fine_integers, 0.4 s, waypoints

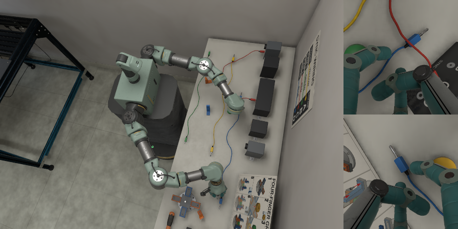R 562 -532 65, 14 -48 -87, -24 83 -50, 33, tips 0 28 103, 20 12 147, -20 11 146. L 604 58 69, 5 50 -87, 8 86 50, 34, tips 0 -28 103, 20 -12 147, -20 -12 146. Base. Camera 563 -563 1437, -24 32 -91, 96 19 -19
56153,-53199,6467,-4205,29400,-7796,3302,0,2802,10261,1963,1170,14704,-1988,1087,14650,60410,5799,6861,1416,30098,8060,3387,0,-2818,10271,2021,-1187,14665,-2011,-1153,14641,0,0,0

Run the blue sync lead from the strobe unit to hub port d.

56170,-53493,5975,-4092,29431,-7924,3302,0,2807,10254,1949,1174,14708,-1974,1090,14654,60506,5683,6318,1332,30109,8103,3368,0,-2820,10209,2036,-1163,14677,-1997,-1156,14646,20,3,-6
